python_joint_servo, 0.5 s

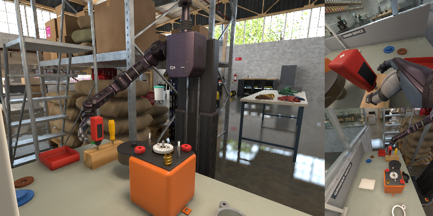R joints 25 50 -45 67 122 -40 -7, 487 -227 132, -12 82 -56, 97 -1 -23, 65, tips 12 1 104, 20 78 105, 5 79 105, -8 34 55, -18 32 50. Torso joints 782. Base. Camera 909 504 409, -78 -60 -18, -61 79 0
arm.servo_j([0.428, 0.864, -0.784, 1.170, 2.127, -0.704, -0.123])
arm.gripper.move(0.065)
arm.move_thumb(0.012, 0.001, 0.104)
arm.move_index(0.020, 0.078, 0.105)
arm.move_middle(0.005, 0.079, 0.105)
arm.move_ring(-0.008, 0.034, 0.055)
arm.move_little(-0.018, 0.032, 0.050)
torso.move(0.782)
base.move(0.000, 0.000, 0.000)

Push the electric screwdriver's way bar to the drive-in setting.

arm.servo_j([0.417, 0.827, -0.805, 1.191, 2.089, -0.648, -0.098])
arm.gripper.move(0.052)
arm.move_thumb(0.013, 0.007, 0.105)
arm.move_index(0.020, 0.070, 0.105)
arm.move_middle(0.005, 0.072, 0.105)
arm.move_little(-0.018, 0.032, 0.051)
base.move(0.000, 0.000, -0.001)
